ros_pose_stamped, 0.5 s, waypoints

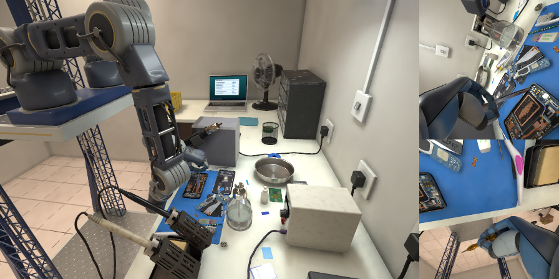R 506 -173 60, -61 72 -35, -11 -51 -85, 0, tips 20 36 102, 20 49 106, 4 39 102, -9 32 50. L 630 -44 82, 8 35 -93, -99 -7 -11, 0, tips 14 -31 91, 16 -43 92, 5 -36 60, -8 -34 53. Camera 813 -630 516, -21 87 -45, 98 20 -6
right_pose: {position: {x: 0.5061, y: -0.1725, z: 0.0602}, orientation: {x: -0.813, y: -0.115, z: 0.304, w: 0.483}}
right_gripper: {position: 0.0000}
right_thumb: {thumb_x: 0.0199, thumb_y: 0.0360, thumb_z: 0.1019}
right_index: {index_x: 0.0202, index_y: 0.0486, index_z: 0.1058}
right_middle: {middle_x: 0.0043, middle_y: 0.0393, middle_z: 0.1023}
right_ring: {ring_x: -0.0085, ring_y: 0.0321, ring_z: 0.0496}
left_pose: {position: {x: 0.6296, y: -0.0441, z: 0.0818}, orientation: {x: -0.726, y: 0.663, z: 0.088, w: 0.159}}
left_gripper: {position: 0.0000}
left_thumb: {thumb_x: 0.0144, thumb_y: -0.0305, thumb_z: 0.0906}
left_index: {index_x: 0.0159, index_y: -0.0427, index_z: 0.0922}
left_middle: {middle_x: 0.0054, middle_y: -0.0363, middle_z: 0.0597}
left_ring: {ring_x: -0.0085, ring_y: -0.0342, ring_z: 0.0535}

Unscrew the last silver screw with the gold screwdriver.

right_pose: {position: {x: 0.5061, y: -0.1725, z: 0.0603}, orientation: {x: -0.813, y: -0.115, z: 0.304, w: 0.483}}
right_thumb: {thumb_x: 0.0155, thumb_y: 0.0406, thumb_z: 0.1001}
right_index: {index_x: 0.0185, index_y: 0.0412, index_z: 0.1031}
right_middle: {middle_x: 0.0045, middle_y: 0.0408, middle_z: 0.1031}
right_ring: {ring_x: -0.0085, ring_y: 0.0320, ring_z: 0.0496}
left_pose: {position: {x: 0.6302, y: -0.0427, z: 0.0806}, orientation: {x: -0.726, y: 0.663, z: 0.088, w: 0.159}}
left_thumb: {thumb_x: 0.0151, thumb_y: -0.0321, thumb_z: 0.0902}
left_index: {index_x: 0.0161, index_y: -0.0401, index_z: 0.0906}
left_middle: {middle_x: 0.0053, middle_y: -0.0366, middle_z: 0.0600}
left_ring: {ring_x: -0.0084, ring_y: -0.0342, ring_z: 0.0527}
